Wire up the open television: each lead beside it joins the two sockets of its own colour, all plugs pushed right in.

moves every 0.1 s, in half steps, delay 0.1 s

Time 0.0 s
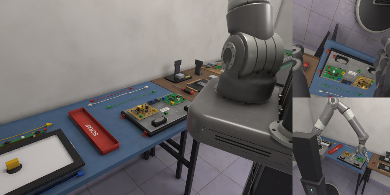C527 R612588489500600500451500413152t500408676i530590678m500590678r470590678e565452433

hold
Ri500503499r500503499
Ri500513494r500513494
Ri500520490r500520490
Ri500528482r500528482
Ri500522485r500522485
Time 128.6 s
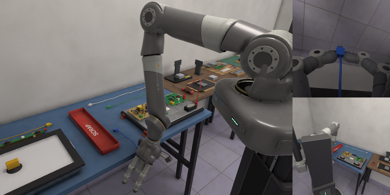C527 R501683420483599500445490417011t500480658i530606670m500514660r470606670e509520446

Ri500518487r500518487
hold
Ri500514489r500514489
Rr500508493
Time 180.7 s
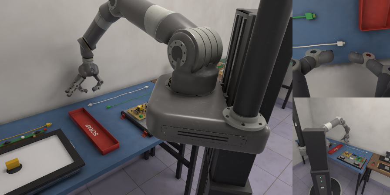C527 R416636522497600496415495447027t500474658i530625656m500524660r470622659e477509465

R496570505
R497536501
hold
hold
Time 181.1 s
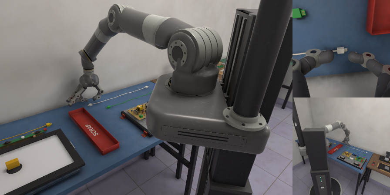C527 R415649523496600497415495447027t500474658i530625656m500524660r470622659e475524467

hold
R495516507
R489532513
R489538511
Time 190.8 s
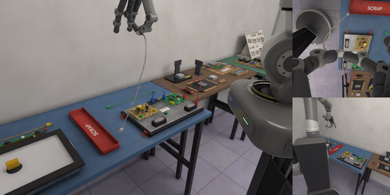C527 R493528429499600500436499577010t500480659i530594676m500514660r470597676e580437386

hold
hold
hold
hold
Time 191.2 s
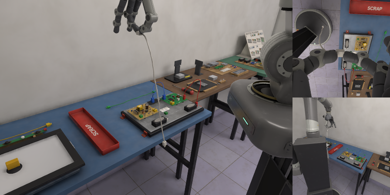C527 R493528429499600500436499577010t500480659i530594676m500514660r470597676e580437386

R500506500
R498532499
R496564499
R496594500
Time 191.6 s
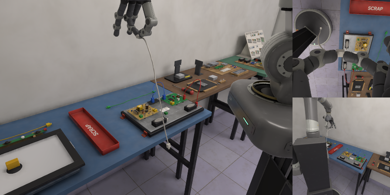C527 R492533428499600500436500577010t500480659i530594676m500514660r470597676e579438387

R494610504500500500500
R491614507
R486614514
R477610528501500503500
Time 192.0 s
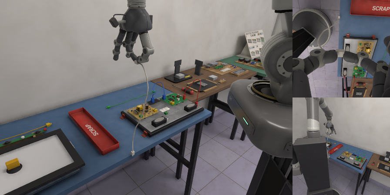C527 R491557430500600500436500577010t500480659i530594676m500514660r470597676e569440390

R468604541505500504500
R460596551505500504500
R453588557506500507500
R450586560506500507500
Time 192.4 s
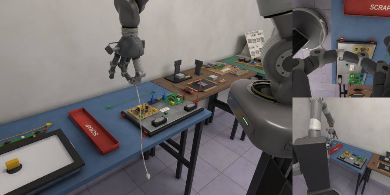C527 R483580439499600502436498577010t500480659i530594676m500514660r470597676e552447398

R447586561506500507500
R446584563506500507500
R446584563508500507500t500507495m500491496
R449584562508500507500
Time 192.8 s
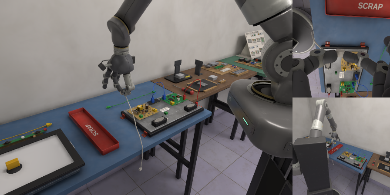C527 R472599452496600506436493576010t500480659i530594676m500514660r470597676e536459408

R449584562506500507500
R446584563505500508500
R446584563507500509500t500506497m500489494
R446584563508500507500
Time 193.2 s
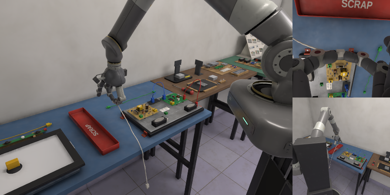C527 R461618466492599510436488576010t500481658i530594676m500514661r470597676e523476418

R446584563506500507500
R446584563506500507500
R448584564508500507500
R447582561508500507500
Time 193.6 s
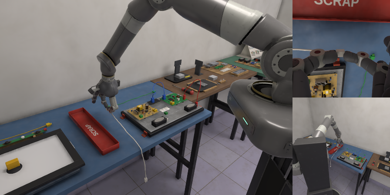C527 R449637480489599513437483576010t500481658i530594676m500514661r470597676e514497426

R449582558506500507500
R460572549504500506500
R474554535
R485528518
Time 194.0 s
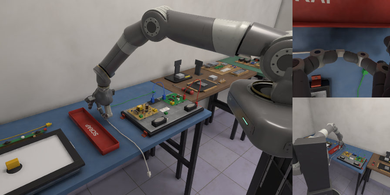C527 R440654491487598516437479575010t500481658i530594676m500514661r470597676e510522432

hold
hold
hold
hold
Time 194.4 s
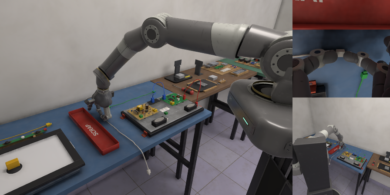C527 R439656492486598517438478575010t500481658i530594676m500514661r470597676e510528433

hold
hold
hold
hold
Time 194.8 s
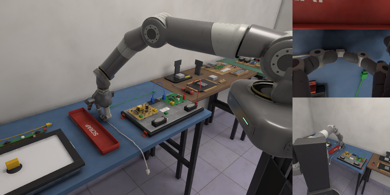C527 R439656492486597517438478575010t500481658i530594676m500514661r470597676e510528433

R499500502t500506497i500502499m500491494r500502499
Rt500501498i500513494m500498496r500512493
R499498502t500494500i500525485m500507498r500521487
R500496500t500492501m500511500r500520487
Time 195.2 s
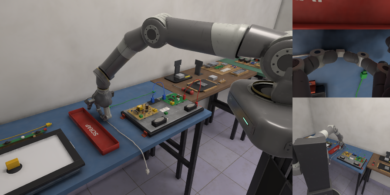C527 R439656492486598517438478575010t500480658i530601673m500514660r470602673e511528433

R501492498t500492500i500516489m500511501r500516489
R501490496t500495500i500510492r500511491
R501478496i500506495
R505468493
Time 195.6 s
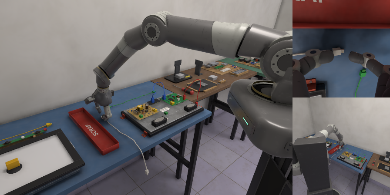C527 R439654492486597517438478575028t500473658i530623659m500525660r470622659e511526433

R507458492i500504497
R507456492
R504472495i500502498
Ri500501499
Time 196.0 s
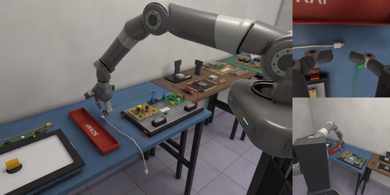C527 R440645491485597517438477575030t500472658i530624657m500525660r470625657e511517431

R500500500
hold
hold
hold
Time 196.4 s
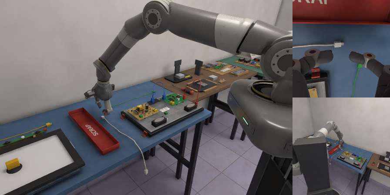C527 R440645490486597517438478575030t500472658i530625657m500525660r470625657e511516431

R503468497501490498500
R507434492502474494500
R520408475502458490500
R538408455501446485500
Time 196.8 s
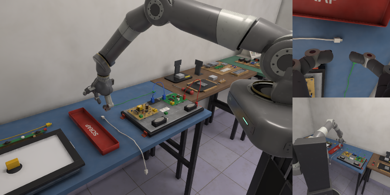C527 R441635489486598516427479565030t500472658i530625657m500525660r470625657e513509431

R559438428501444485500
R575480406499446485500e535418485
R583504397499446487500
R583510397498448489500
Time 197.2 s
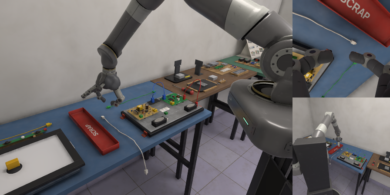C527 R455625472490599512405486529030t500472658i530625657m500526660r470625657e520488428

R586510395498450489500
R584510395498450489500
R583512397498450489500
R583512397497450490500
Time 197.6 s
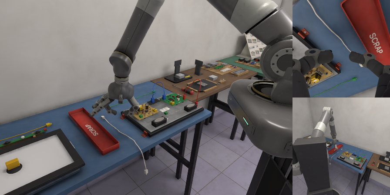C527 R473627449493599508401494490030t500472658i530625657m500526660r470625657e526476422

R583510397495450490500
R583512397495450490500
R581520398496450494500
R576530405499454497500
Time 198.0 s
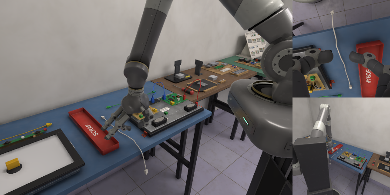C527 R491630426496600504412499453030t500472658i530625657m500526660r470625657e529469416

R559546428502464501500
R540560451504476506500
R530566464505482508500
R520578475508486514500e426580417
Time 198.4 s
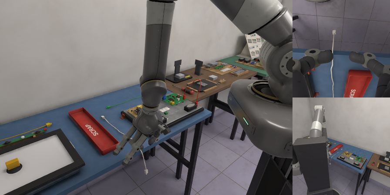C527 R502641411493600505426498432030t500472658i530625657m500526660r470625657e520472401

R509596488510492519500e423608437
R503598503512496519500e433618456
R500580506511498517500e452604467
R500552504508500512500
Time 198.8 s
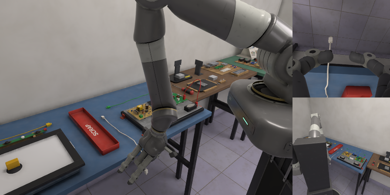C527 R504660409480597511431494428030t500472658i530625657m500526660r470625657e504494388

R501524503
hold
hold
R498500499
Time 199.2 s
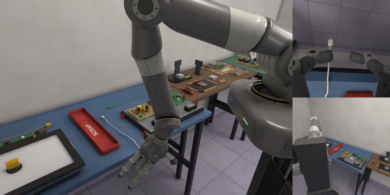C527 R504665409477596514431494428030t500472658i530625657m500526660r470625657e500503384

R500510504498500499500
R503528514497498497500
R504540523496498494500
R506546524494498493500
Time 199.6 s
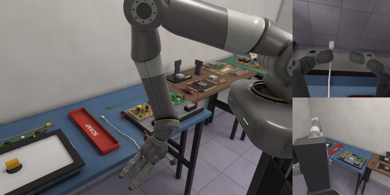C527 R505669411478597512432494427030t500472658i530625657m500526660r470625657e500506387

R505546526494496493500
R500546528494496493500
R492542527
R480534525496500499500
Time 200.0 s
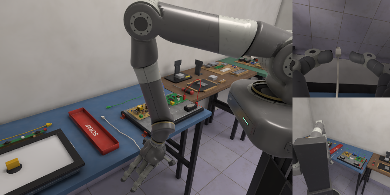C527 R505680417483598508433494426030t500472658i530625657m500526660r470625657e499514398

R478522518498500499500
R490510509
hold
hold
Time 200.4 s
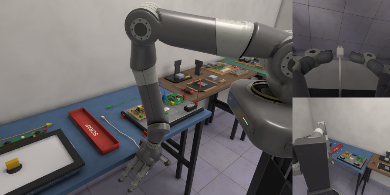C527 R502684420483598507433494426030t500472658i530625657m500526660r470625657e499519403

hold
R501498503t500505500m500495500
R501498503
R501500503m500495500
Rt500503500m500495500
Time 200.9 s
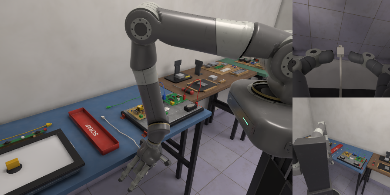C527 R502684420483598507433494426024t500475658i530625657m500522660r470625657e499519404

Rt500503500m500495500
Rt500503500m500495500
Rt500504500m500495500
Rt500504500m500495500
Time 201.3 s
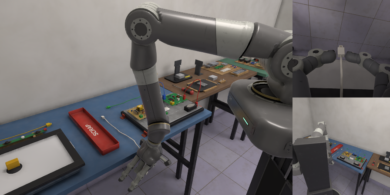C527 R502684421483598507433494426015t500478658i530625657m500517660r470625657e499519404

Rt500504500m500495500
Rt500503497i500499501m500493496r500499501
Rt500511493i500494505m500482488r500495504
Rt500517488i500493506m500472479r500493506
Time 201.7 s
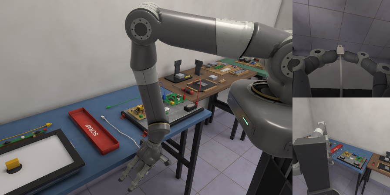C527 R502684421483598507433494426010t500481659i530625657m500514661r470625657e499519404

Rt500519488i500493506m500470478r500493506
Rt500520488i500492506m500470479r500492506
Ri500492506r500492506
Ri500492506r500492506
